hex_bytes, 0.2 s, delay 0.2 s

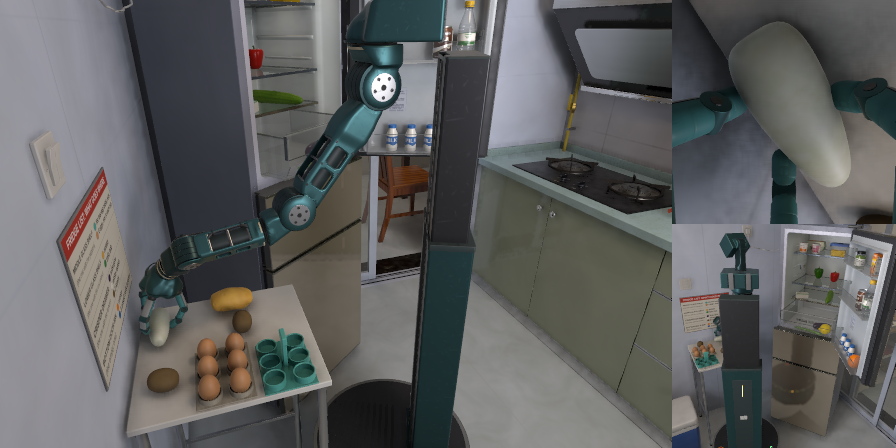R -470 671 871, -30 95 -12, 76 16 -63, 56, tips 0 -35 151, 36 21 152, -28 16 152. Base. Camera 1529, -1 42 91, 100 2 0

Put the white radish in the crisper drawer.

8987236A07177ED919B8E8007EF808800800800800800800800800800
